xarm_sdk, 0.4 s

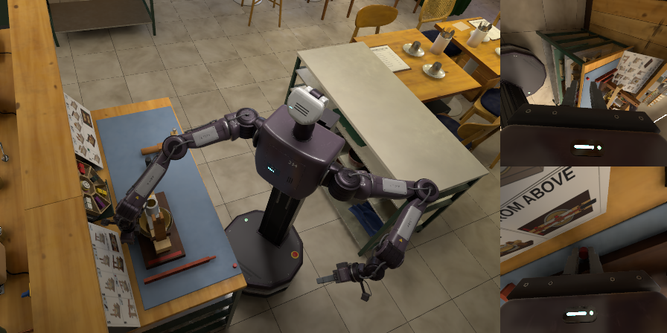R 594 -396 23, 0 0 -100, -77 -64 0, 17. L 311 349 210, 42 -58 -69, 64 -35 68, 23. Base. Camera 949 263 1490, -55 -27 -79, -58 80 13
right.set_servo_cartesian([594.2, -395.8, 22.9, -179.8, 0.1, -50.2])
right.set_gripper_position(132)
left.set_servo_cartesian([310.7, 349.4, 209.7, 135.5, 13.2, 49.1])
left.set_gripper_position(182)
base.move(0.0, 0.0, 0.0)

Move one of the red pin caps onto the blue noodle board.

right.set_servo_cartesian([594.0, -395.4, 71.2, -179.8, 0.1, -50.2])
right.set_gripper_position(0)
left.set_servo_cartesian([311.0, 349.3, 209.7, 135.5, 13.2, 49.1])
